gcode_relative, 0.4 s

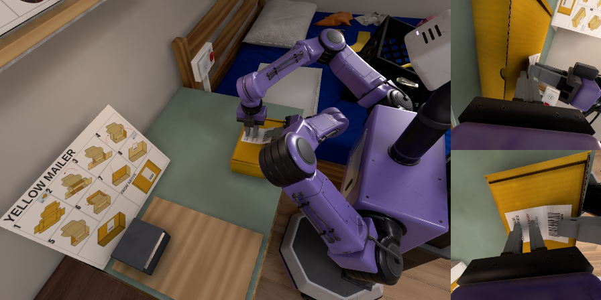R 472 -62 83, 0 0 -100, -99 -14 0, 19. L 402 -71 89, 86 13 -50, 50 7 87, 2. Base. Camera 249 468 751, 33 -50 -80, -89 -44 -10

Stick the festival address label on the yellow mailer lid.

T1 G91 G1 X-1.3 Y-0.7 Z11.0 A0.0 B0.0 C0.0 S18.7
T2 G91 G1 X-34.8 Y1.8 Z19.9 A-0.7 B3.4 C0.0 S9.3
